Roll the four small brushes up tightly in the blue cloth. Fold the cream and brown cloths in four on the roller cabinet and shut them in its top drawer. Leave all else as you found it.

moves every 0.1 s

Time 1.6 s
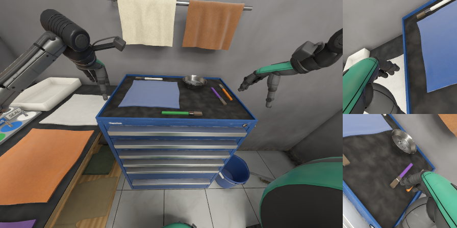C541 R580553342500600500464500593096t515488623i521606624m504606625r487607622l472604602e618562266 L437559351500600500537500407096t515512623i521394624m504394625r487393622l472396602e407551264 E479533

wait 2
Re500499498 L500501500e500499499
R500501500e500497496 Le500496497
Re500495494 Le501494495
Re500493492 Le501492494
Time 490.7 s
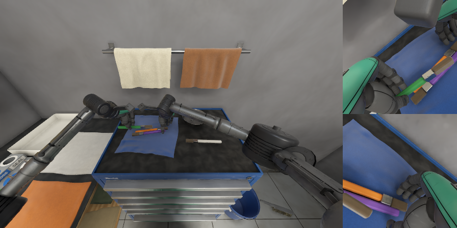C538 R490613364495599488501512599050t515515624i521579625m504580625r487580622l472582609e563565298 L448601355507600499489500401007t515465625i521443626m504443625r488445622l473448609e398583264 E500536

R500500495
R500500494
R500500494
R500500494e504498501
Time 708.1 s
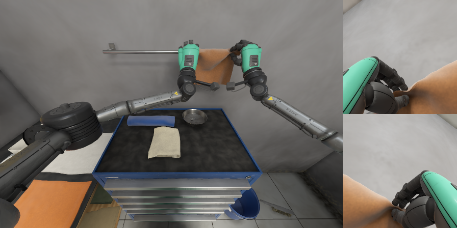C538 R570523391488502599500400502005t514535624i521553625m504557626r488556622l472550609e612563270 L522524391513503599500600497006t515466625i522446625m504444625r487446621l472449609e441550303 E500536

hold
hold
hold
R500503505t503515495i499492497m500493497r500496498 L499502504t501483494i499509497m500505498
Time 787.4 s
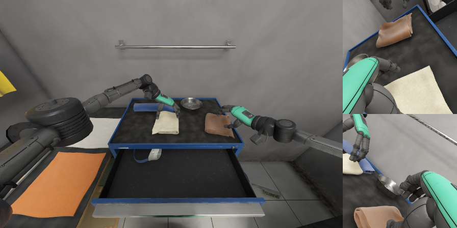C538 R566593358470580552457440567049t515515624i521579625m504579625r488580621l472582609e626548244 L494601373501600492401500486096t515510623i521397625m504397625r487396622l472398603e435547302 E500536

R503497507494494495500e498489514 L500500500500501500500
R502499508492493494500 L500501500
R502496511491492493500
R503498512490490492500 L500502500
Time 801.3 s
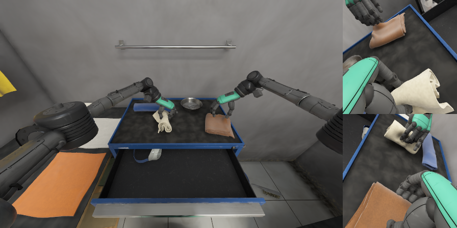C538 R567596370498600492403500525049t515515624i521579625m504579625r488580621l472582609e596544290 L494605372500600491400499492015t515482624i520451625m503452625r487452622l472397603e437549302 E500536

L500490496t502470492
L500491496
L500494497500501500500
hold
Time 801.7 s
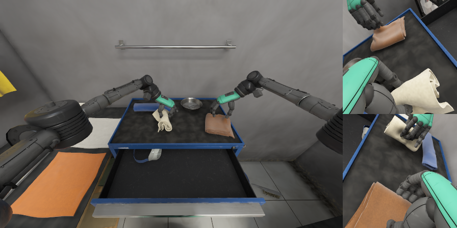C538 R567596370498600492403500525049t515515624i521579625m504579625r488580621l472582609e596544290 L494602370500600491400499492015t515482624i520451625m503452625r487452622l472397603e434548302 E500536

L500499500
hold
hold
hold
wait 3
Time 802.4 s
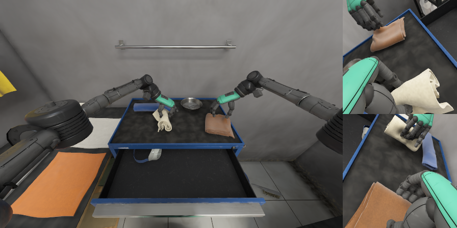C538 R567596370498600492403500525049t515515624i521579625m504579625r488580621l472582609e596544290 L494602370500600491400499493015t515482624i520451625m503452625r487452622l472397603e435548302 E500536

L501498491
L502496482
L502495476501501500500e470498494
L502494475e474495495
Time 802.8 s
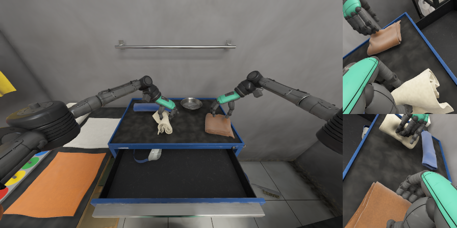C538 R567596370498600491403500525049t515515624i521579625m504579625r488580621l472582609e596544290 L495600363500600492400499493015t515482624i520451625m503452625r487452622l472397603e427548300 E500536

L503494475500502499500
L503496476
L503497475
L503498473499501500500
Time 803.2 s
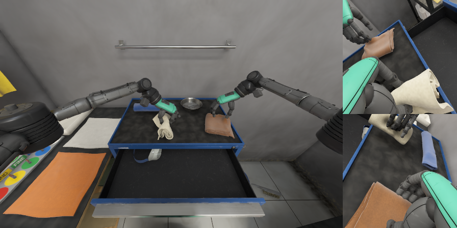C538 R567596370498600491403500525049t515515624i521579625m504579625r488580621l472582609e596544290 L496599353500600492400500495015t515482624i520451625m503452625r487452622l472397603e418547297 E500536

L504499472
L504500471500502500500
L504500470e485498493
L504500471e485495493
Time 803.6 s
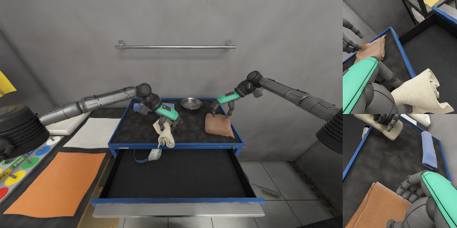C538 R567596370498600491403500525049t515515624i521579625m504579625r488580621l472582609e596544290 L498599342500600492400500497015t515482624i520451625m503452625r487452622l472397603e411548294 E500536

L504499471499501500500
L504500471499502500500
L504500471
L503501471
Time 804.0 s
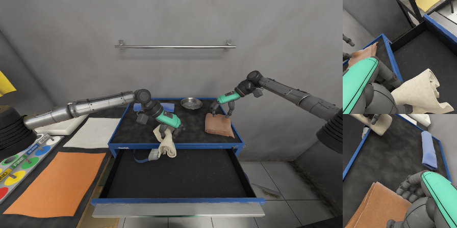C538 R567596370498600491403500525049t515515624i521579625m504579625r488580621l472582609e596544290 L500599330500600492400500498015t516482624i520451625m503452625r487452622l472397603e406546292 E500536

L503501471499501500500
L504501472499502500500
L504504475e494498496
L504506478
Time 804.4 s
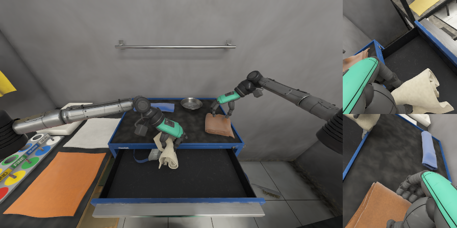C538 R567596370498600492403500525049t515515624i521579625m504579625r488580621l472582609e596544290 L501600320500600491400500500015t516481624i520451625m503452625r487452622l472397603e403547290 E500536

L503508480
L503509481
L503510482
L502510483
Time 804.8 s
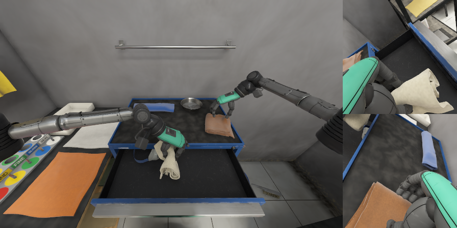C538 R567596370498600491403500525049t515515624i521579625m504579625r488580621l472582609e596544290 L502604312500600491400500500015t516481624i520451625m503452625r487452622l472397603e401548288 E500536

L502512485
L502512489
L501514494
L501515496
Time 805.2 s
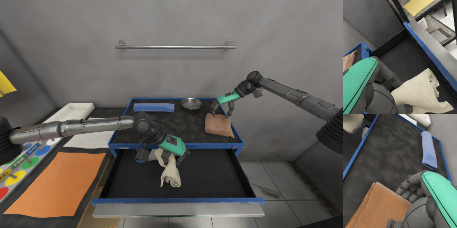C538 R567596370498600492403500525049t515515624i521579625m504579625r488580621l472582609e596544290 L503610308500600491400500500015t516481624i520451625m503452625r487452622l472397603e401550288 E500536

L500516498
L501515499e502503501
L500516499501500500500
L500516499
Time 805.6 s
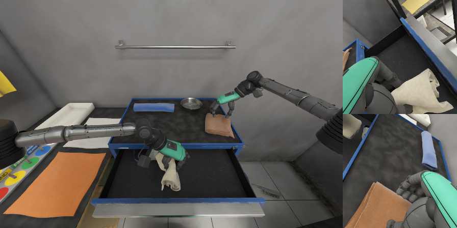C538 R567596370498600492403500525049t515515624i521579625m504579625r488580621l472582609e596544290 L503616308500600491400500500015t516481624i520451625m503452625r487452622l472397603e401552288 E500536

L500516499
L501516500
L501516499
L500516499
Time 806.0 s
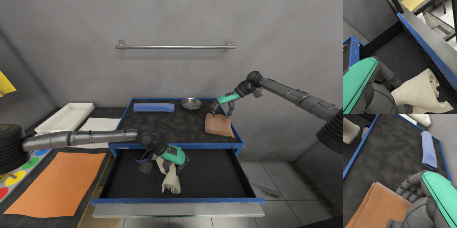C538 R567596370498600492403500525049t515515624i521579625m504579625r488580621l472582609e596544290 L503623307500600491400500500015t516481624i520451625m503452625r487452622l472397603e402555287 E500536

L500515499
L500515499
L500509499
L500504500
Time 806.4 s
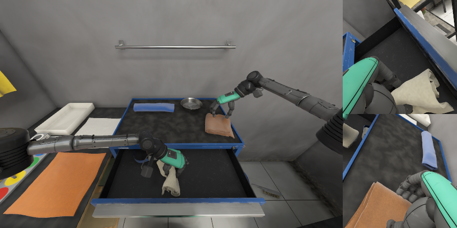C538 R567596370498600492403500525049t515515624i521579625m504579625r488580621l472582609e596544290 L503628307500600492400500500015t516481624i520451625m503452625r487452622l472397603e403558287 E500536

hold
hold
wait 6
L500500500
L500502500
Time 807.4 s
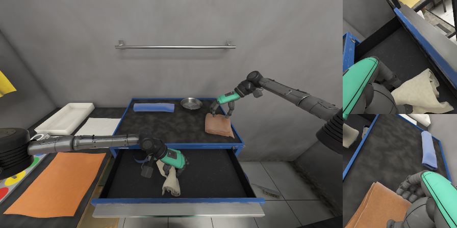C538 R567596370498600492403500525049t515515624i521579625m504579625r488580621l472582609e596544290 L503628307500600492400500500015t516481624i520451625m503452625r487452622l472397603e403558287 E500536

L500505500
L501506500
L501506500
L501505500
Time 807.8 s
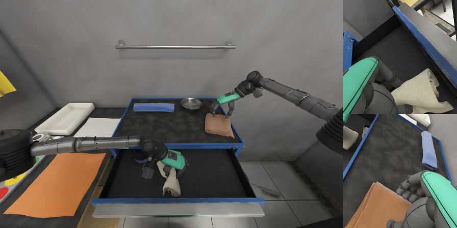C538 R567596370498600492403500525049t515515624i521579625m504579625r488580621l472582609e596544290 L504631307500600492400500500015t516481624i520451625m503452625r487452622l472397603e404559287 E500536

L500506500
L500505501
L501505501
L501505500500501500500
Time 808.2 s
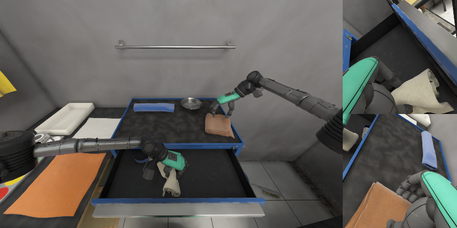C538 R567596370498600492403500525049t515515624i521579625m504579625r488580621l472582609e596544290 L504633308500600492400500500015t516481624i520451625m503452625r487452622l472397603e405560287 E500536

L502506500
L502505501e504500503
L503505501
L503504501
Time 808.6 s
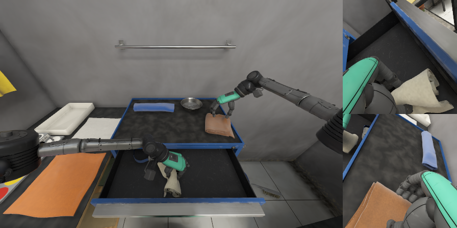C538 R567596370498600492403500525049t515515624i521579625m504579625r488580621l472582609e596544290 L505635308500600491400500501015t516481624i520451625m503452625r487452622l472397603e406560288 E500536

L504504501
L504504501
L504504501
L504504501
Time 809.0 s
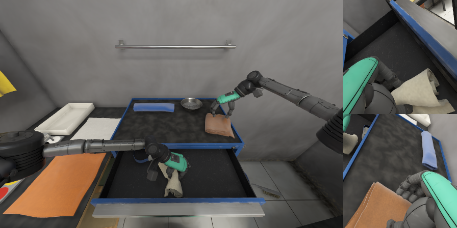C538 R567596370498600492403500525049t515515624i521579625m504579625r488580621l472582609e596544290 L506637308500600491400500501015t516481624i520451625m503452625r487452622l472397603e408562289 E500536

L504504502
L504504502
L505504501
L505503500
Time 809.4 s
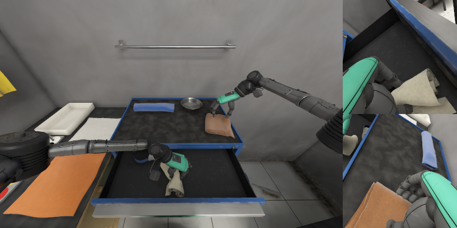C538 R567596370498600492403500525049t515515624i521579625m504579625r488580621l472582609e596544290 L508639309500600492400500501015t516481624i520451625m503452625r487452622l472397603e410563290 E500536

L505503500
L504503501
L505503501
L505503501
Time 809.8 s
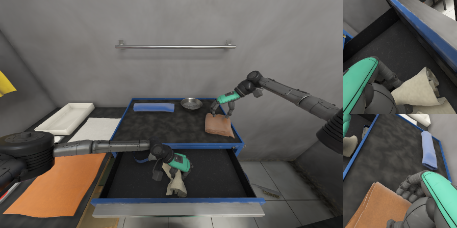C538 R567596370498600492403500525049t515515624i521579625m504579625r488580621l472582609e596544290 L510640310500600492400500501015t516481624i520451625m503452625r487452622l472397603e412564290 E500536

L505503501
L504503501
hold
L501502500
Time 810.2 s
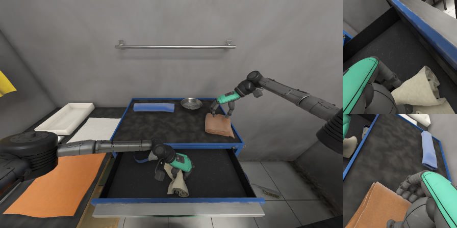C538 R567596370498600492403500525049t515515624i521579625m504579625r488580621l472582609e596544290 L512640310500600492400500501015t516481624i520451625m503452625r487452621l472397603e413564291 E500536

hold
hold
L500500500
hold
hold
hold
hold
hold
L499502500
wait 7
Lt501475495i499510496m501503499r500496502
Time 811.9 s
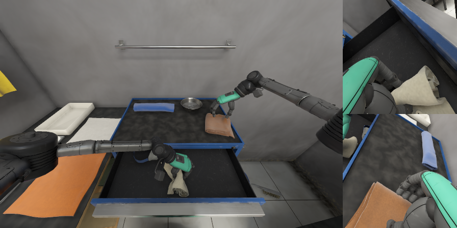C538 R567596370498600492403500525049t515515624i521579625m504579625r488580621l472582609e596544290 L511640310500600492400500501015t516481624i520451625m503452625r487452622l472397603e413564291 E500536

Lt500495501i501485503m500480504r498478505l500501501
Lt499516502i501461503m500458503r497455502
Lt500524500i501450500m500456501r498453498l500502501
Lt500527498i500455495m501463496r501471497
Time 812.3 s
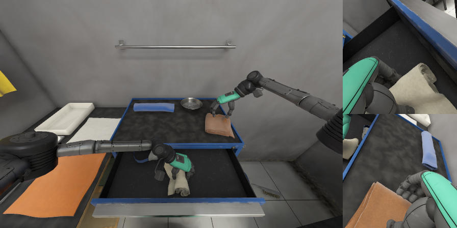C538 R567596370498600492403500525049t515515624i521579625m504579625r488580621l472582609e596544290 L511640310500600492400500501060t516493627i521420629m503416629r485413625l471399604e413564291 E500536

L500501499t499523495i500477496m501482497r502490498
Lt499516495m501492498r502494498
Lt499510496i500499499
hold
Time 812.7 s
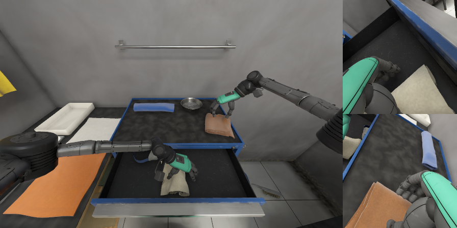C538 R567596370498600492403500525049t515515624i521579625m504579625r488580621l472582609e596544290 L511641310500600492400500501096t515516621i521398625m504398626r487399622l472401605e413564291 E500536

L500501500t500499501
Lt500493503i500499500
L500502500t500491503
L500502500t500491503
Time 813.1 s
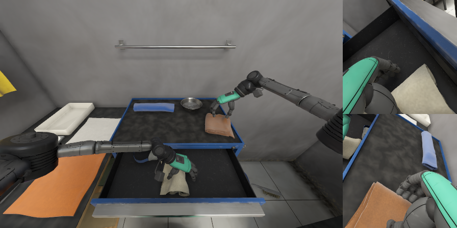C538 R567596370498600492403500525049t515515624i521579625m504579625r488580621l472582609e596544290 L511641310500600492400500501096t515513623i521398625m504398626r487398621l472401605e413565291 E500536

Lt500493502
L500501499t500494502
Lt500494502
L500502499t500494502
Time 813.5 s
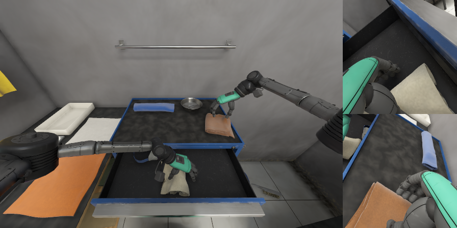C538 R567596370498600492403500525049t515515624i521579625m504579625r488580621l472582609e596544290 L511641310500600492400500501096t515509624i521398625m504398626r487398621l472400605e413565291 E500536

hold
hold
L500501500
Lt500495501
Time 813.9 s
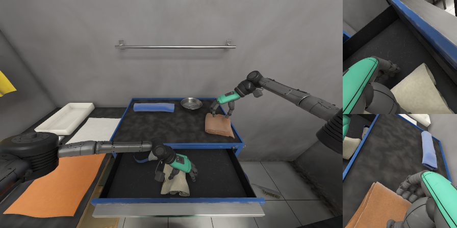C538 R567596370498600492403500525049t515515624i521579625m504579625r488580621l472582609e596544290 L511641310499600492400499501095t515508624i521398625m504398626r487398621l472400605e413565291 E500536

hold
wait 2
L500502500
hold
Lt500496500
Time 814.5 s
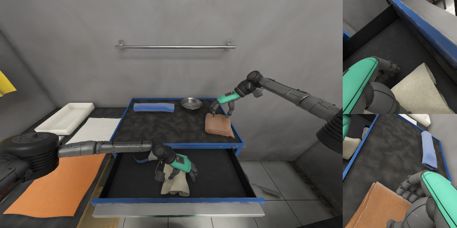C538 R567596370498600492403500525049t515515624i521579625m504579625r488580621l472582609e596544290 L511642310499600492400499501095t515508624i521398625m504398626r487398621l472400605e414565291 E500536

Lt499498500
Lt499500499
Lt500503499
Lt499504498
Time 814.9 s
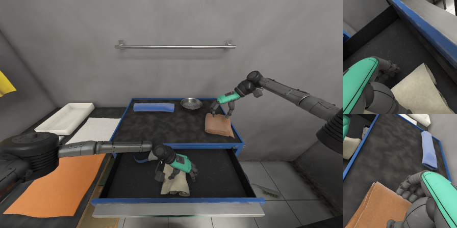C538 R567596370498600492403500525049t515515624i521579625m504579625r488580621l472582609e596544290 L511642310499600492400500501096t515509622i521398625m504398626r487398621l472400605e413565291 E500536

hold
hold
L499502499
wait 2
L500501500
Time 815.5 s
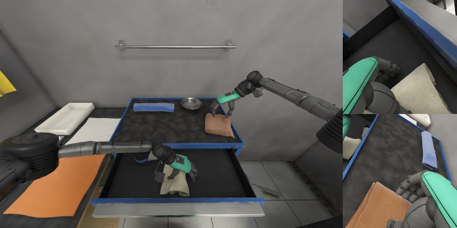C538 R567596370498600492403500525049t515515624i521579625m504579625r488580621l472582609e596544290 L511642310500600492400500501096t514512621i521398625m504398626r487398621l472400605e413565291 E500536

hold
L500502500
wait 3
L499501500499500499500
L498500500499500497500
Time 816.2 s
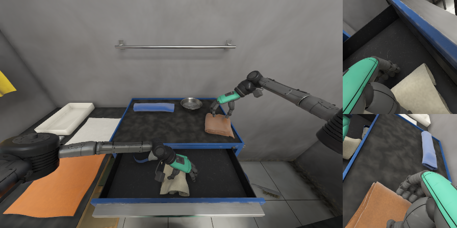C538 R567596370498600492403500525049t515515624i521579625m504579625r488580621l472582609e596544290 L511642310500600491400500501096t514512621i521398625m504398626r487398621l472400605e414565291 E500536

L497499500500500496500t500499501
L497500499500500496500
L498500499500500496500
L498500499500500495500t501500500
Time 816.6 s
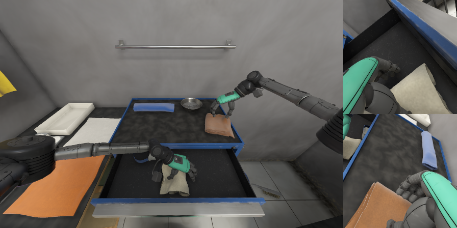C538 R567596370498600492403500525049t515515624i521579625m504579625r488580621l472582609e596544290 L511641310505599491400505501096t514512621i521398625m504398626r487398621l472400605e411566289 E500536

L498500500500499495500
L498501500500499495500
L497501499499500496500
L497500499499500496500
